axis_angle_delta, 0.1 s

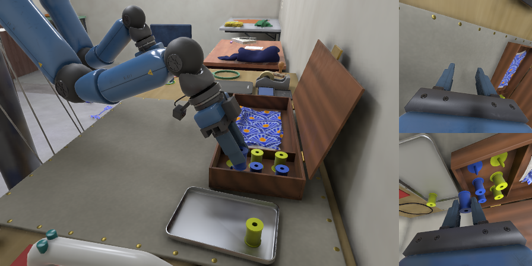R 634 -589 101, 46 -27 -84, 50 86 0, 28. L 499 -105 113, 36 -14 -92, 86 -34 39, 50. Base. Camera 477 -1044 411, 14 87 -48, 99 -16 -1

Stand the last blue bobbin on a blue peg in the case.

right position: -0.4 4.0 -0.9; rotation: 0.78 0.55 0.28 0.2; gripper: 2.5
left position: 0.0 0.0 0.0
base: 0.0 0.0 0.0
